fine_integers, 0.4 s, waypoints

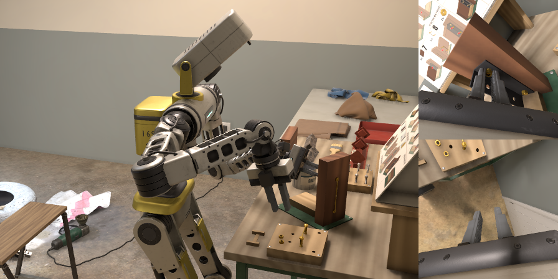R 385 -360 1053, 30 -1 -95, 93 -23 30, 24. L 485 44 987, 93 -31 -20, -30 -35 -89, 12. Base. Camera 477 -1584 1667, -21 92 -33, 97 22 0
38518,-36034,105291,22976,18099,3529,2400,48491,4414,98655,-15734,14027,-15855,1205,0,0,0

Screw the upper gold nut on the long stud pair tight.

38512,-36042,105306,22975,18101,3530,2400,48468,4386,98514,-12163,14257,-14712,806,2,1,1
